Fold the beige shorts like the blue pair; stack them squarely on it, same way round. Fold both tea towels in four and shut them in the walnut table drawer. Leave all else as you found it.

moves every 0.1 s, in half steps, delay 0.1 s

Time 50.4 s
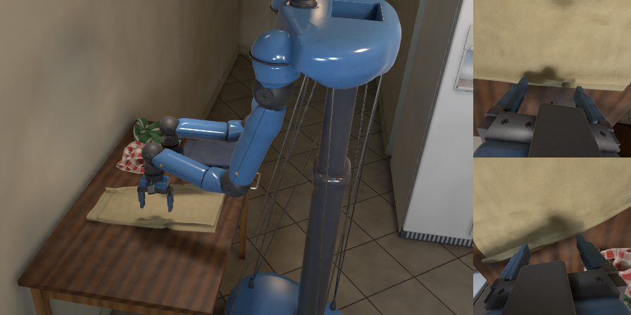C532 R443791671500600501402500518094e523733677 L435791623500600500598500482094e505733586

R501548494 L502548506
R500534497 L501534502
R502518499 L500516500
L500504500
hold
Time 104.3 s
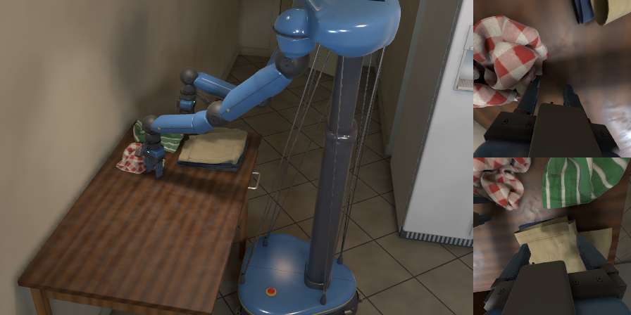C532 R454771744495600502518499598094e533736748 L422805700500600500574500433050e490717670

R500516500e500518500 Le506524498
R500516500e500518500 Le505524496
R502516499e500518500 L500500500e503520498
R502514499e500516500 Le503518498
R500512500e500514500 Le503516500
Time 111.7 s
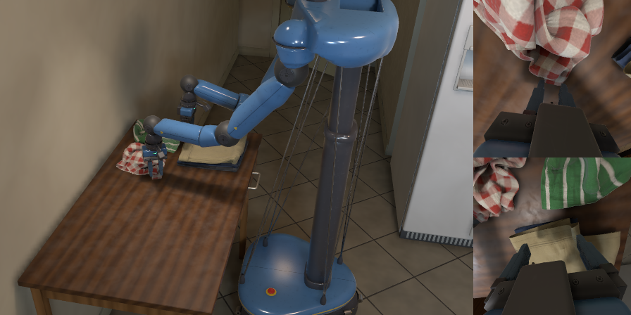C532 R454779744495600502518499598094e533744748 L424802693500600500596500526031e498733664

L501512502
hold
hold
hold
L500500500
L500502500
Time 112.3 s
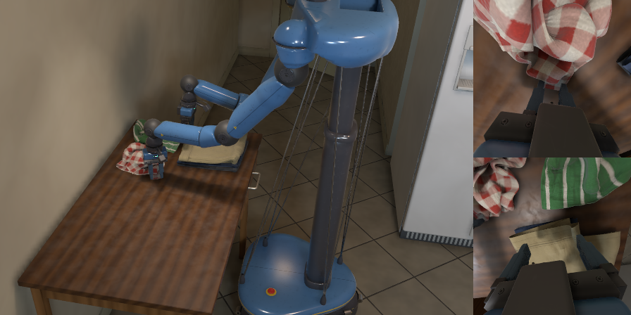C532 R454779744495600502518499598094e533744748 L425805694500600500596500527031e498733664

L500504500
L500506500
L500504500
hold
L500504500
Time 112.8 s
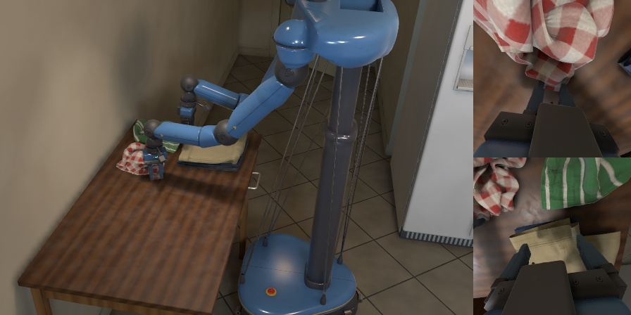C532 R454779744495600502518499598094e533744748 L424806694500600501596500527031e497733665

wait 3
L502504499498500501490
L502504499498500501490
L500504500500500500490
L500504500500500500490
hold
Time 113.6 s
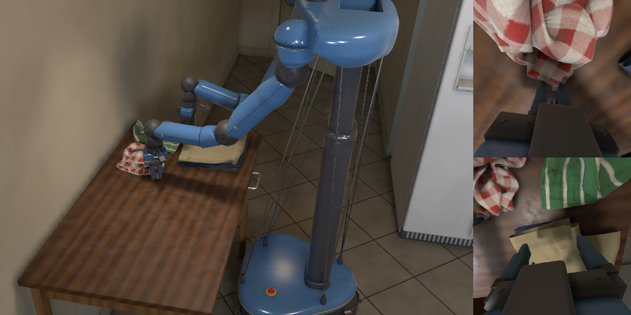C532 R454779744495600502518499598094e533744748 L425806694500600500596500527021e498733665

hold
L502506499
hold
hold
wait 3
L502506499499500498492
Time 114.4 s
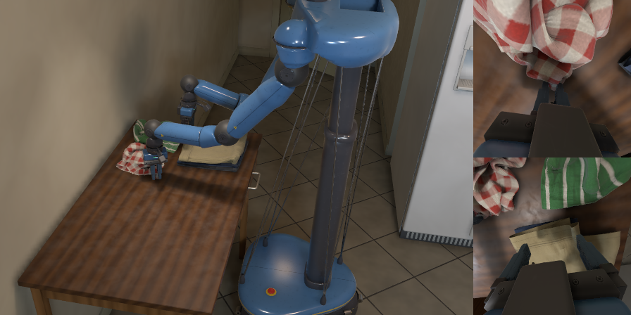C532 R454779744495600502518499598094e533744748 L424806694500600501596500527016e498733665

L502506499499500498492
L500506500500500500492
hold
L500504497498500501495
L500506497
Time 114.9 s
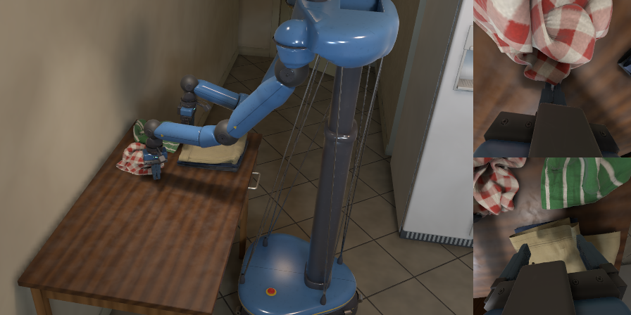C532 R454779744495600502518499598094e533744748 L424806694500600501596500527002e497733665

L502506499499500498500
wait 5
L502504499
hold
hold
hold
L502494493
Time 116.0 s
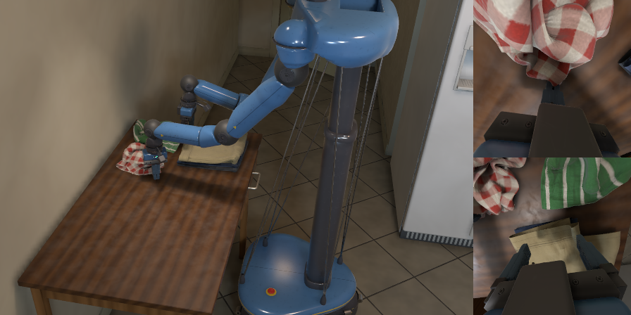C532 R454779744495600502518499598094e533744748 L424806694500600500596500527002e497733665

L506486485
L507476477
L511468471
L509462470
L509462470
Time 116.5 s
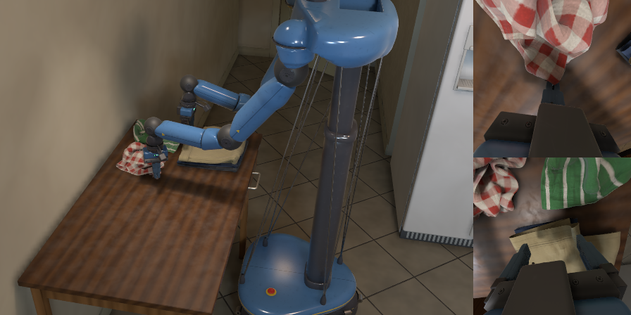C532 R454779744495600502518499598094e533744748 L426800688500600500596500527002e501736662

L507464469
L505464471
L505462471
L507464469
L507464469
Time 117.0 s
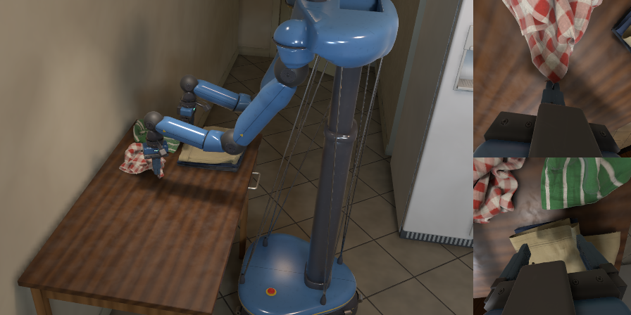C532 R454779744495600502518499598094e533744748 L428789680500600500596500527002e504738658

L505462468
L504462469
L504464472
L503470478
L502480483
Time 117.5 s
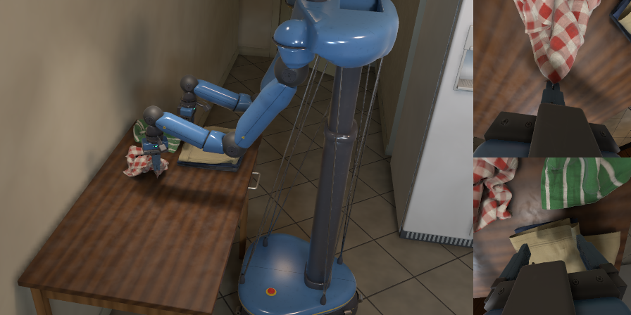C532 R454779744495600502518499598094e533744748 L429779672500600500596500527002e505739654

L503490490
L500496497
hold
hold
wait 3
R500492500e500492500 L500492500e500492500
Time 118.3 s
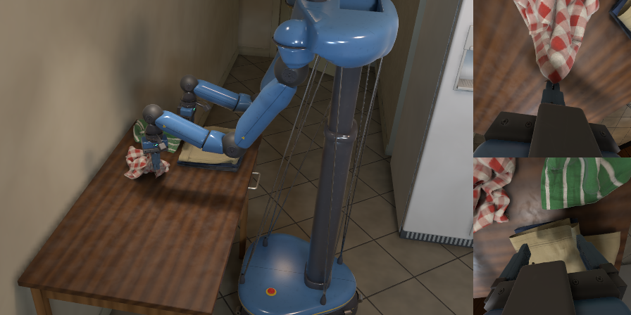C532 R454779744495600502518499598094e533744748 L429777670500600500596500527002e504739654

R500478500e500478500 L500478500e500478500
R500464500e500464500 L500464500e500466500
R502454499e500460500 L503454500e500460500
R502448499e497458500 L503448500e498458501
R500454500e497458500 L502452499e498458501
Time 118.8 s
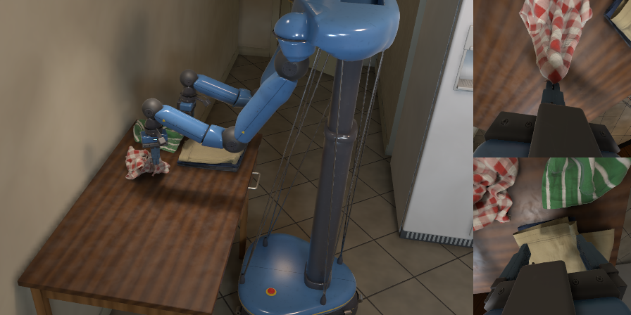C532 R454771744495600502518499598094e533738748 L429770670500600500596500527002e504733654

R500458500e500460500 L500456500e498458501
R501460502e500460500 L500460500e500460500
R501460502e500460500 L500460500e500460500
R502462499e500460500 L500462500e500460500
R502462499e500460500 L500462500e500460500
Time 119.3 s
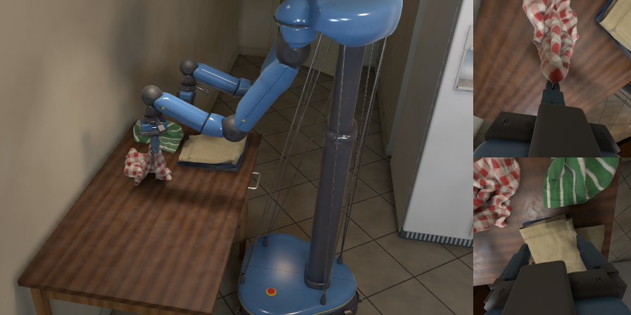C532 R454759744495600502518499598094e532726748 L429757670500600500596500527002e504721654

R500462500e500460500 L500460500e500460500
R500468500e503462500 L500466500e503462500
R500480500e503470500 L500482500e503472500
hold
hold
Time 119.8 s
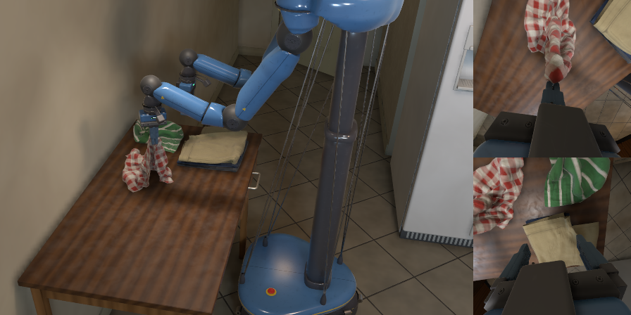C532 R454750744495600502518499598094e533716748 L429748670500600500596500527002e504711654

hold
hold
hold
hold
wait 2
B500501500
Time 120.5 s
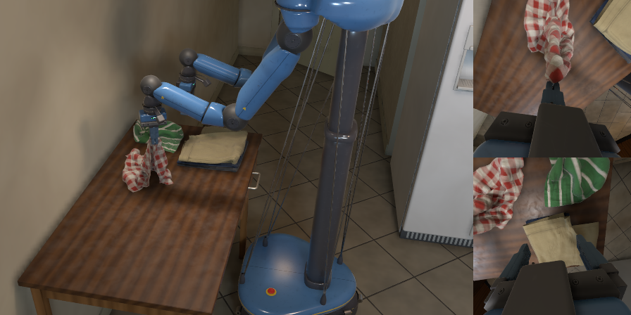C532 R454750744495600502518499598094e533716748 L429749670500600500596500527002e504711654

B499506500
L502498499500498500500 B497514500
B495521500
B493528500
B492534500
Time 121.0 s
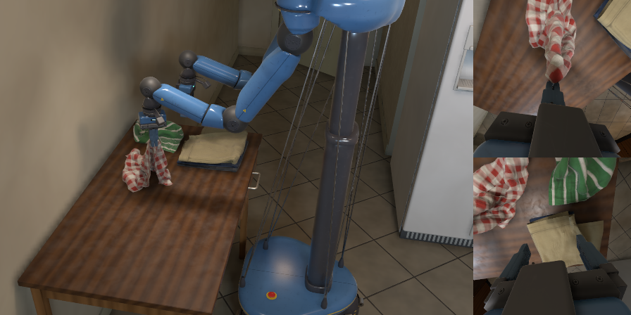C532 R454750738495600501518499598094e533716742 L429748664500600499596500528002e505711648

B491540500
B490544500
B489547500
B488548500
B488550500
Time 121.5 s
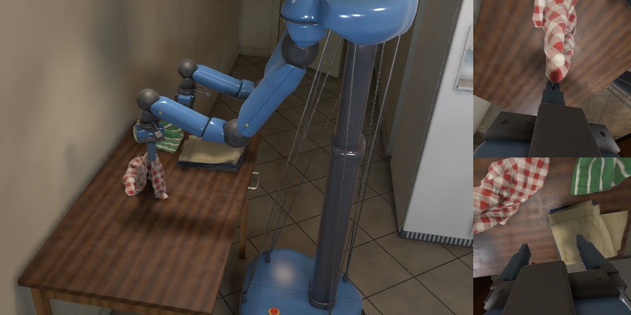C532 R455750712495600502518499598094e534716719 L431748638500600500596500528002e506711625

B488551500
B489550500
B489547500
B490544500
B491540500
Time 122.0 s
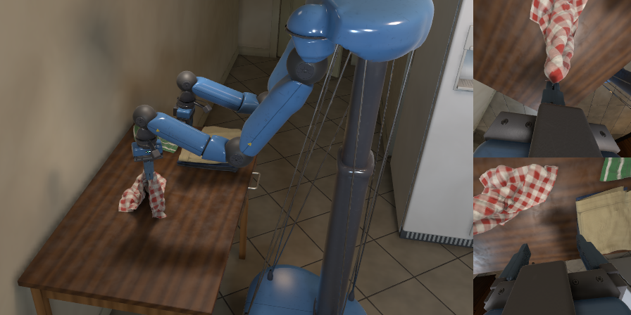C532 R457750683495600502518499598094e535716690 L432748609500600500596500528002e507711596

B492536500
B493530500
B494524501
B496516501
B498509500
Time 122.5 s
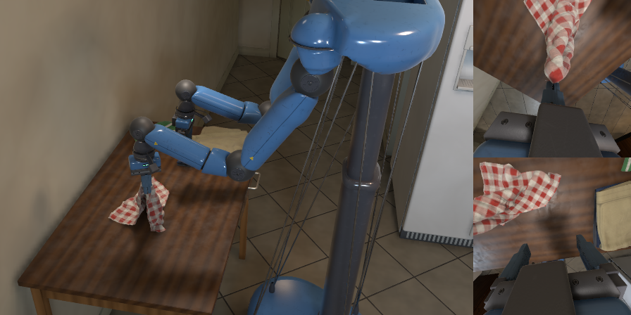C532 R457750665495600502518499598094e536716671 L433748591500600500596500528002e508711577

hold
hold
hold
hold
hold
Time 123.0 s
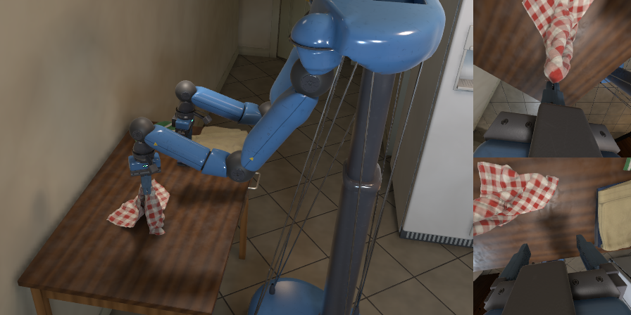C532 R457750665495600502518499598094e536716669 L433748591500600500596500528002e508711575

hold
hold
hold
hold
R496512518500500503460
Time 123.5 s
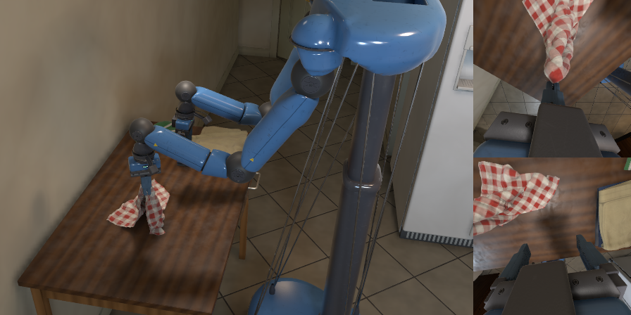C532 R457750664495600502518499598094e536716669 L433748590500600500596500528002e508711575

R491524535501500507460
R486538551501500512460
R482548562503500513500
R480550569502500516500
R480552572504500518464
